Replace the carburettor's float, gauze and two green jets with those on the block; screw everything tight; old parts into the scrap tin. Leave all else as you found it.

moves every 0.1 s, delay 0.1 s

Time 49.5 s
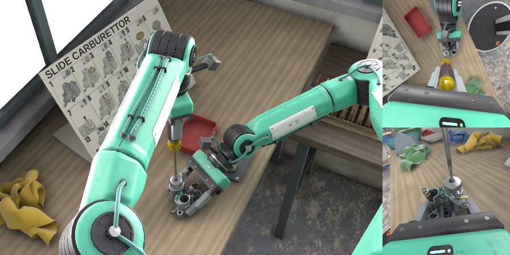C550 R492760409428546448442501582075e616717472 L492697415498600499553500415031e473647325

L500498498500446501500e509489501
L500499498500447501500e511487500
L499499498500447501500
L500498498500451501500e510489500
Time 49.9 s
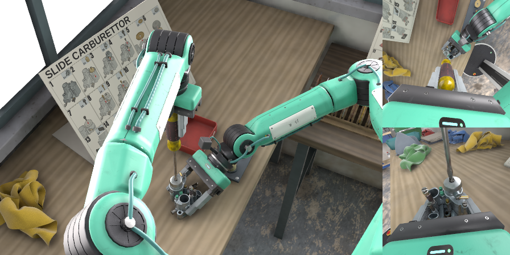C550 R492760409428546448442501582075e616717472 L492697415500600498598500479031e476642324

L499495498500472501500
L500492498500499501500
L500494498500526501500
L500497499500543500500e493511504
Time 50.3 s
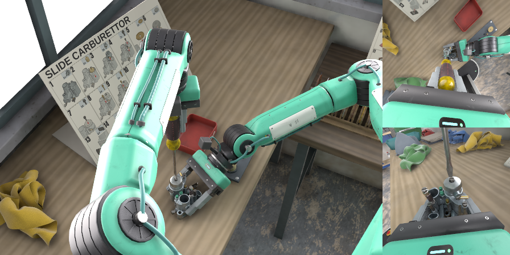C550 R492760409428546448442501582075e616717472 L492695415500600498600500505031e477641324

L499499499500551500500
L500499498500552500500e491514503
L500499498500552500500
L501498498500552500500e493513503
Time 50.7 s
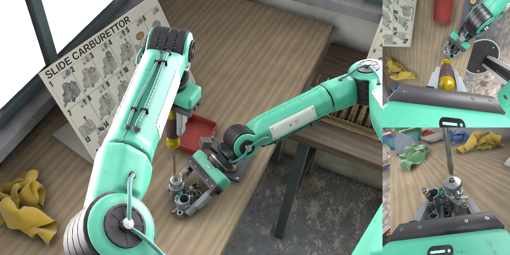C550 R492760409428546448442501582075e617717472 L491695415499600499576500435031e473647325

L501499499500552499500
L501499499500553500500e494513503
L500500499500553500500
L500500498500552500500e494512503
